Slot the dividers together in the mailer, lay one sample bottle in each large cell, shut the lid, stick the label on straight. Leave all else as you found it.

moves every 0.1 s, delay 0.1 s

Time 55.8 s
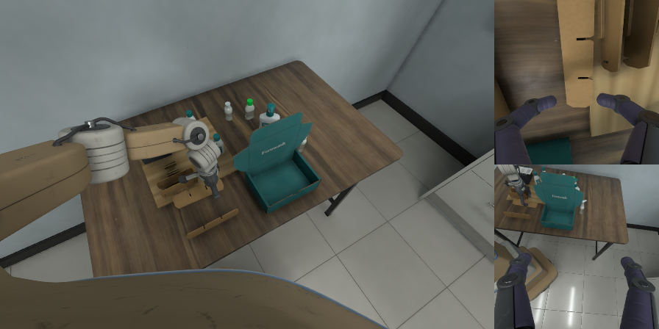C557 R609580273468573560585494552126t500426646i500574647e621501181 L468679343492599515457483589053t500535633i500466633e436580305 E512557

L497515502502500500500
L499514500
L499509499
hold
hold
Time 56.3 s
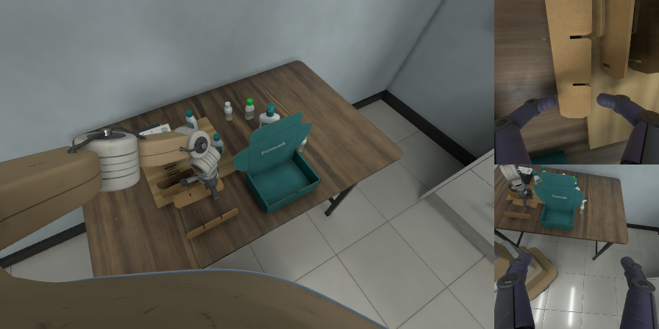C557 R609580273468573560585494552126t500426646i500574647e621501181 L467686344491598517457481588053t500535633i500466633e441582303 E512557

hold
hold
hold
hold
L499502499
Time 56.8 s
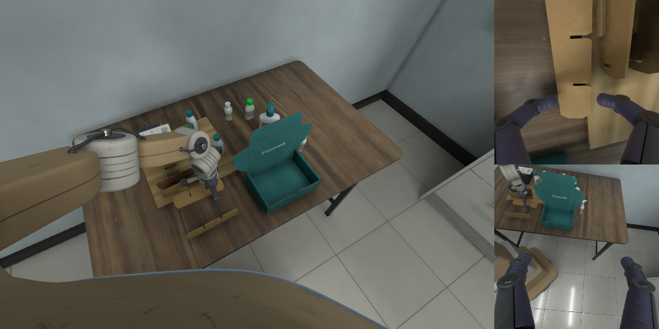C557 R609580273468573560585494552126t500426646i500574647e621501181 L467686344491598517457481588053t500535633i500466633e441582303 E512557

L499505499
L499506499
L499506500t500497497i500503497
L499505499t500498499i500503499
L499503499t500496499i500506499
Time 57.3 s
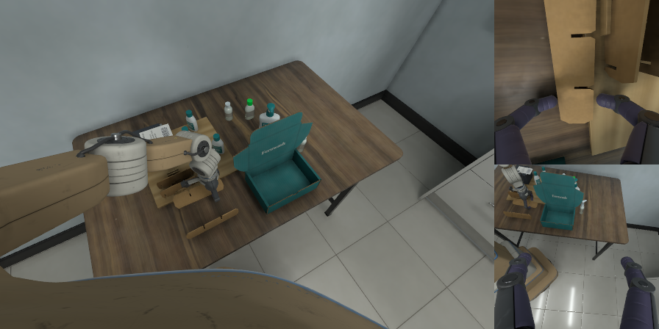C557 R609580273468573560585494552126t500426646i500574647e621501181 L467689344492598517457481588049t500533632i500467632e445583301 E512557

L499501499t500500501i500501500
L499500499t500499500i500503499
Lt500500498i500498499
Lt500496498i500505499
Lt500500499i500501500
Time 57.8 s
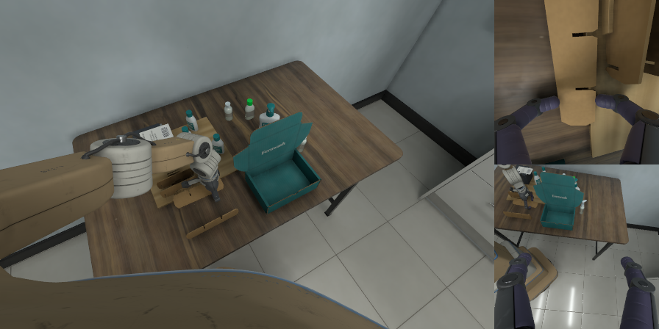C557 R609580274468573560585494552126t500426646i500574647e621501181 L467690344491598517457481588046t500532630i500470630e447584300 E512557

Lt500499501i500503499
Lt500498500i500505498
hold
Lt500497499i500505499
hold
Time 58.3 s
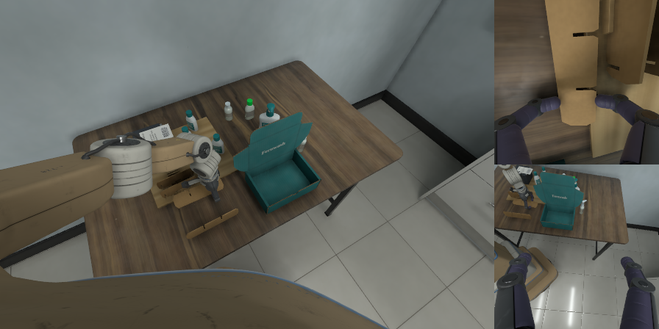C557 R609580273468573560585494552126t500426646i500574647e621501181 L467690344491598517457481588044t500532630i500472630e447584300 E512557

hold
hold
L499495499
L499492499
L498489499
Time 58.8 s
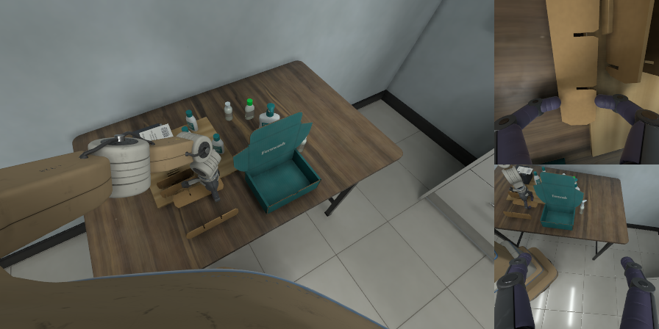C557 R609580273468573560585494552126t500426646i500574647e621501181 L467689344491598517457481588043t500532630i500472630e446583301 E512557

L498489499
L499492499
hold
hold
hold
L499487494500502499500
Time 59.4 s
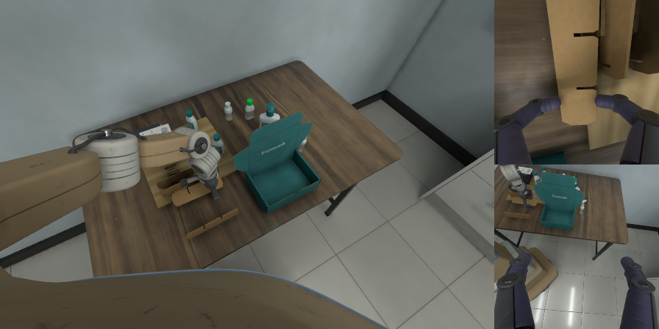C557 R609580273468573560585494552126t500426646i500574647e621501181 L467686344491598517457481588043t500532630i500472630e441582303 E512557

L499475488501505499500
L494467483502512500500
L490468479502518500500e458486508
L485471479501521499500
L482475479501522499500
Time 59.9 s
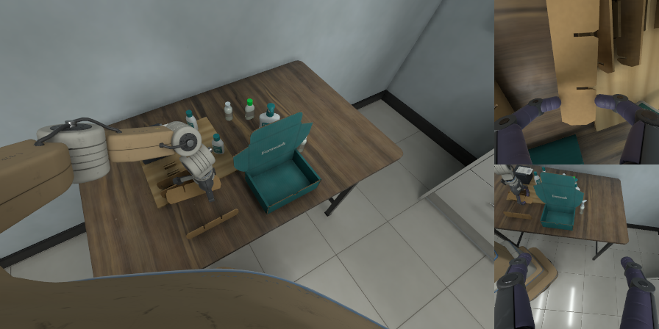C557 R609580273468573560585494552126t500426646i500574647e621501181 L466675338495598521471479593043t500532630i500472630e425579306 E512557

L478480481501522499500
L475485482502522500500
L473490485502522499500
L473494488502522499500
L472497490501521499500
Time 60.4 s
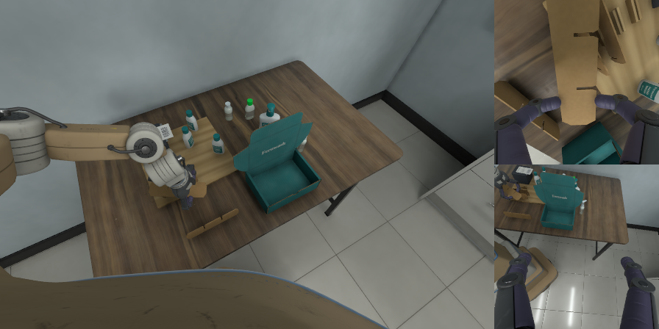C557 R609580273468573560585494552126t500426646i500574647e622501181 L455665329505597524508476597043t500532630i500472630e403571304 E512557

L471499491501521499500
L471502492502521499500
L472505491502522499500
L472507492502522499500
L472509492502522499500
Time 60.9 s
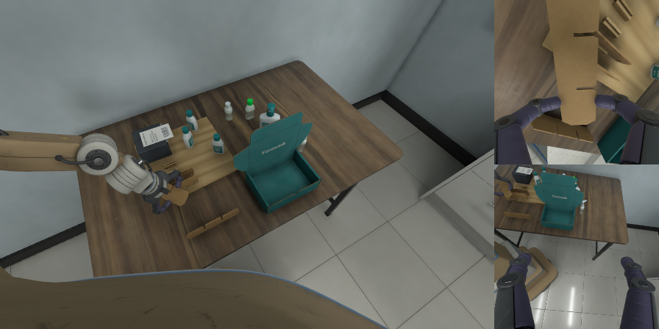C557 R609580274468573560585494552126t500426646i500574647e622501181 L442666325515596523543473586043t500532630i500472630e387565296 E512557

L472512491503522499500
L474514490503521498500
L474520490502522499500
L478524491502521499500
L485526493502518499500
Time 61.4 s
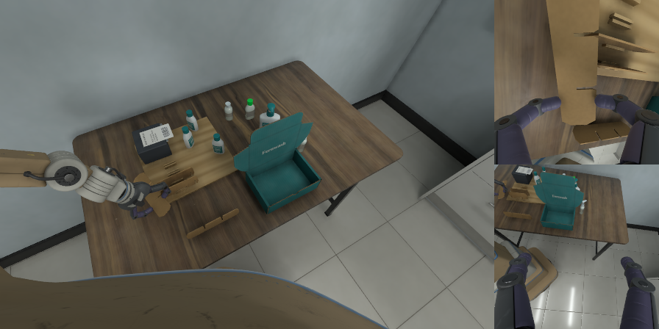C557 R609580274468573560585494552126t500426646i500574647e622501181 L428674321525595518572469562043t500532630i500472630e380564290 E512557

L491523496502513499500
L496514497501508500500
hold
L500499499
hold
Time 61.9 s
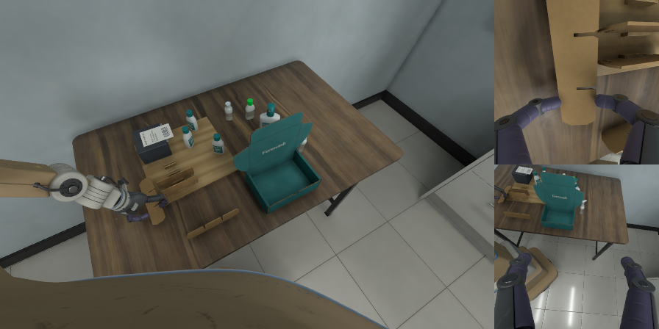C557 R609580274468573560585494552126t500426646i500574647e622501181 L424683319529594515583467545043t500532630i500472630e382568289 E512557

L500500500t500496498i500505499
L500505500t500495498i500507498
L501510500501499500500
L500509500t500493498i500510497
L500506499
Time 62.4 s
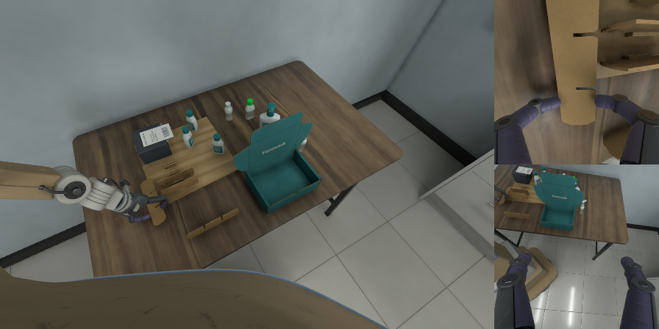C557 R609580274468573560585494552126t500426646i500574647e622501181 L424686319529594515583467546043t500531630i500472630e383570289 E512557

L500504500
L500504500t500495498i500508498
Lt500498499i500503499
L501499499t500501500i500499500
L501497500t500504500i500497500
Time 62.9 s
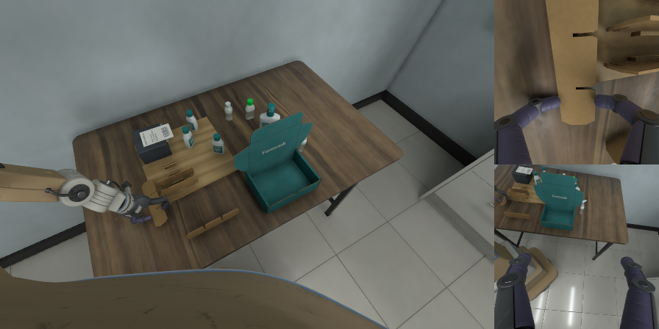C557 R609580274468573560585494552126t500426646i500574647e622501181 L424688319529594516582467546043t500531630i500471631e385572289 E512557

L501496500t500505502i500495502
L500496500
L500496500t500501502i500497502
hold
hold
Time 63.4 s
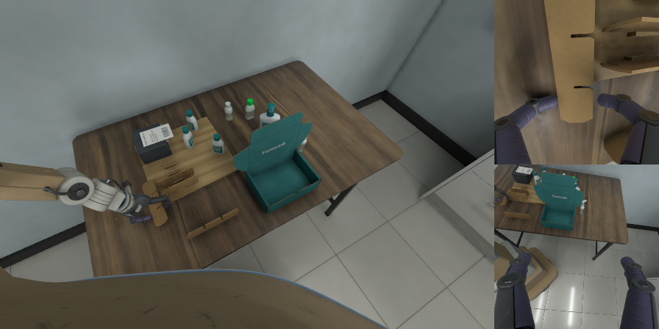C557 R609580274468573560585494552126t500426646i500574647e622501181 L425687320529594516583467546052t500536632i500467633e385572290 E512557

L500499499
Lt500499500
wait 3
L500499499
hold
hold
L501500499499500502500
L501501500497500505500
L502501500496500507500
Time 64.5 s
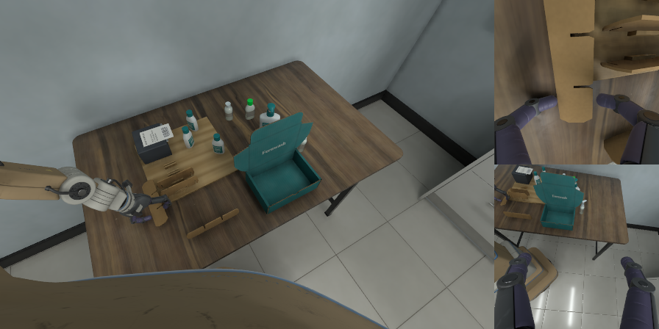C557 R609580274468573560585494552126t500426646i500574647e622501181 L425687319527595515583469546051t500534633i500466633e385572290 E512557

L501502500495500509500
L501502500495500510500
L501502500495499511500
L501502500495499510500
L500502500494500510500t500498497i500502497
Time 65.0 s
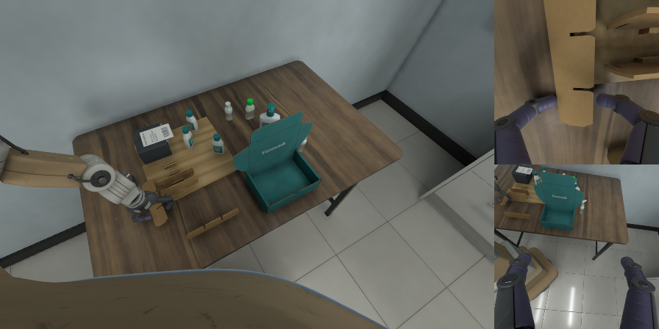C557 R609580274468573560585494552126t500426646i500574647e622501181 L425689320511599507586487549051t500534633i500466633e392573295 E512557

L499503499495500508500t500498499i500503499
L499504498497500506500t500496499i500506498
L498503497498500504500t500495499i500508498
L497501498t500497499i500504499
L496499498
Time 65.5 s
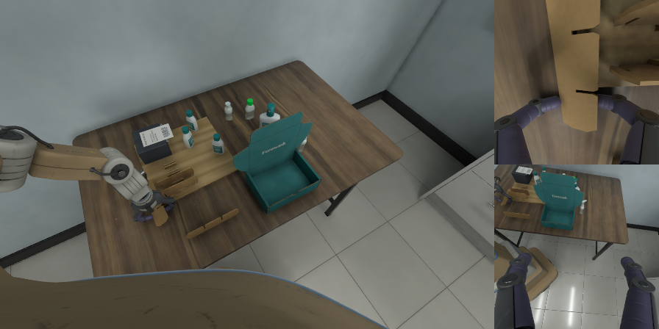C557 R609580273468573560585494552126t500426646i500574647e622501181 L424691319500600500587500549039t500529630i500473630e399575299 E512557

L496499497t500496500i500501500
L497499497t500494499i500504499
L497499498i500505498
L497499498t500497500i500504500
L497499498t500501500i500501500
